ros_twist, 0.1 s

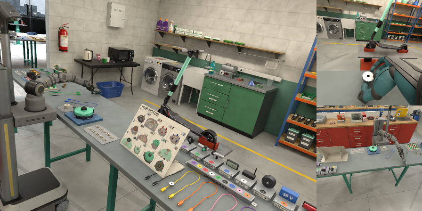R 729 265 4, 28 55 -79, 89 -45 0, 23, tips 13 15 91, 13 65 91, 6 36 62. Base. Camera -474 -1664 773, 71 62 -34, 69 -71 15

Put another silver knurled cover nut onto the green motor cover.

twist: {linear: {x: 0.000, y: 0.000, z: 0.000}, angular: {x: 0.00, y: 0.00, z: 0.00}}
gripper: {position: 0.023}
thumb: {thumb_x: 0.000, thumb_y: 0.000, thumb_z: 0.000}
index: {index_x: 0.000, index_y: 0.000, index_z: 0.000}
middle: {middle_x: 0.000, middle_y: 0.000, middle_z: 0.000}
cmd_vel: {linear: {x: 0.000, y: 0.000}, angular: {z: 0.00}}
